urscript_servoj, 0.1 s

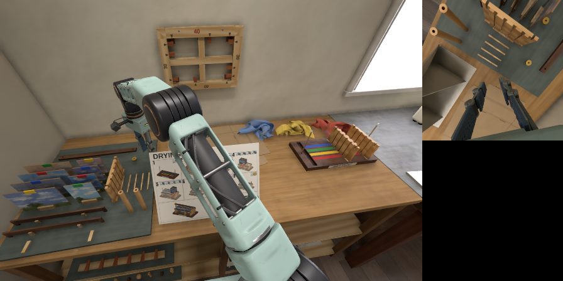R joints -29 56 0 54 -1 71 70, 608 315 187, 0 -1 -100, 66 75 0, 36. Torso joints 452. Base. Camera 3 122 745, 74 -11 -67, -15 -99 0
servoj([-0.4993, 0.9738, 0.0064, 0.9368, -0.0139, 1.2325, 1.2283])
rq_move(188)
set_torso([0.452])
set_base([0.000, 0.000, 0.0000])

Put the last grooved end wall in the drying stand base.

servoj([-0.5587, 1.0119, 0.0532, 0.8864, -0.0485, 1.2396, 1.0900])
